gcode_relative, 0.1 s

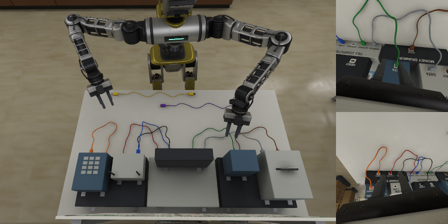R 358 -369 976, 56 20 -80, -35 94 0, 33. L 566 226 972, 57 -15 -81, 27 96 1, 33. Base. Camera 861 -89 1864, -44 2 -90, 8 100 -1

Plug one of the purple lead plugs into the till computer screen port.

T2 G91 G1 X-17.7 Y-19.8 Z-5.8 A-0.3 B0.0 C-5.1 S32.9
